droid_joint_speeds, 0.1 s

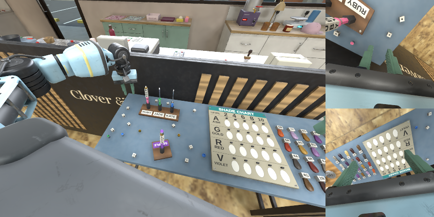R joints 130 57 -83 114 -69 107 -120, 399 -280 1180, 0 0 -100, 0 100 0, 110. L joints 106 54 -92 80 -91 85 -123, 550 396 964, 0 0 -100, -51 86 -1, 31. Torso joints 469. Base. Head 22 47. Camera 146 30 1387, 63 26 -73, 38 -92 0

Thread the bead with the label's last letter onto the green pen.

[-0.01, -0.01, 0.00, -0.01, 0.00, 0.00, 0.00, 0.00, -0.29, 0.20, -0.10, 0.18, -0.12, -0.37, -0.35, 0.72, 0.001, 0.000, 0.000, 0.00, 0.00, 0.00]
